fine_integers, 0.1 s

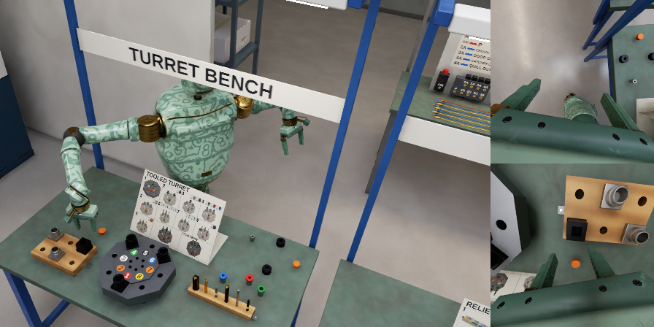R 245 -609 154, 0 -1 -100, -58 -82 0, 56. L 338 368 330, 31 11 -94, 30 -95 -1, 110. Base. Camera 1574 -718 1511, -65 43 -63, 50 86 7
24511,-60864,15351,29886,-9518,33,5611,33825,36755,32985,-30054,-4567,-5038,11000,0,0,0

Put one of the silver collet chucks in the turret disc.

20481,-64911,14942,29322,-11059,-109,5611,33824,36753,32987,-30050,-4567,-5034,11000,0,4,1
